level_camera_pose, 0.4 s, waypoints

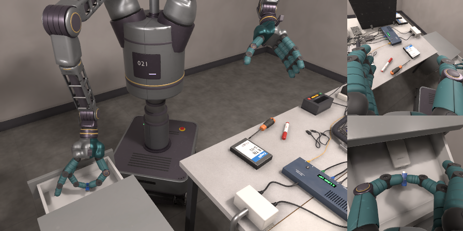R -392 1004 842, -1 79 -61, -94 -22 -27, 8, tips 0 -21 208, 37 125 232, 0 15 211, -37 125 232. L 452 504 1138, -8 48 -87, -99 -17 0, 202, tips 0 120 232, 37 -117 234, 0 -117 234, -37 -117 234. Camera 1052, 1 57 82, 100 -1 0
R402751461499579439406478473008t500500500i500500500m500500500r500500500 L613626534492548413401483500202t500500500i500500500m500500500r500500500

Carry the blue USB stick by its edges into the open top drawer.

R402755460498579439406478474000t500506497i500501500m500493496r500501500
